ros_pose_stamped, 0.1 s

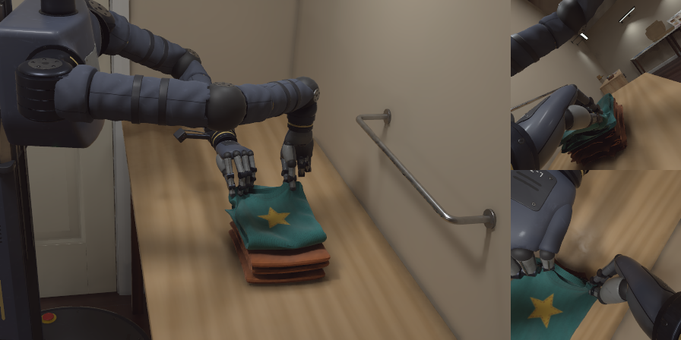R 578 -53 109, 5 -67 -74, -6 74 -67, 0, tips 14 39 125, 25 49 125, 6 48 126, -10 43 56, -22 42 51. L 441 -89 108, 18 -65 -74, -21 71 -67, 0, tips 14 -44 125, 21 -55 127, 1 -51 125, -13 -48 122, -28 -49 109. Camera 378 -1441 864, 7 89 -46, 100 -4 7
right_pose: {position: {x: 0.5776, y: -0.0526, z: 0.1086}, orientation: {x: -0.039, y: 0.932, z: -0.359, w: 0.014}}
right_gripper: {position: 0.0000}
right_thumb: {thumb_x: 0.0141, thumb_y: 0.0389, thumb_z: 0.1249}
right_index: {index_x: 0.0249, index_y: 0.0486, index_z: 0.1252}
right_middle: {middle_x: 0.0062, middle_y: 0.0481, middle_z: 0.1258}
right_ring: {ring_x: -0.0104, ring_y: 0.0426, ring_z: 0.0556}
right_little: {little_x: -0.0220, little_y: 0.0422, little_z: 0.0507}
left_pose: {position: {x: 0.4408, y: -0.0890, z: 0.1083}, orientation: {x: -0.131, y: 0.923, z: -0.359, w: 0.049}}
left_gripper: {position: 0.0000}
left_thumb: {thumb_x: 0.0143, thumb_y: -0.0438, thumb_z: 0.1252}
left_index: {index_x: 0.0214, index_y: -0.0551, index_z: 0.1268}
left_middle: {middle_x: 0.0013, middle_y: -0.0510, middle_z: 0.1252}
left_ring: {ring_x: -0.0126, ring_y: -0.0475, ring_z: 0.1221}
left_little: {little_x: -0.0277, little_y: -0.0487, little_z: 0.1093}

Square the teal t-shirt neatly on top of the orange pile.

right_pose: {position: {x: 0.5785, y: -0.0518, z: 0.1044}, orientation: {x: -0.039, y: 0.932, z: -0.359, w: 0.014}}
right_thumb: {thumb_x: 0.0217, thumb_y: 0.0852, thumb_z: 0.0962}
right_index: {index_x: 0.0153, index_y: 0.0259, index_z: 0.1133}
right_middle: {middle_x: 0.0032, middle_y: 0.0258, middle_z: 0.1102}
right_ring: {ring_x: -0.0102, ring_y: 0.0423, ring_z: 0.0558}
right_little: {little_x: -0.0212, little_y: 0.0414, little_z: 0.0514}
left_pose: {position: {x: 0.4403, y: -0.0883, z: 0.1042}, orientation: {x: -0.132, y: 0.923, z: -0.359, w: 0.048}}
left_thumb: {thumb_x: 0.0218, thumb_y: -0.0917, thumb_z: 0.0949}
left_index: {index_x: 0.0187, index_y: -0.0255, index_z: 0.1115}
left_middle: {middle_x: 0.0048, middle_y: -0.0393, middle_z: 0.1188}
left_ring: {ring_x: -0.0125, ring_y: -0.0474, ring_z: 0.1220}
left_little: {little_x: -0.0276, little_y: -0.0494, little_z: 0.1093}
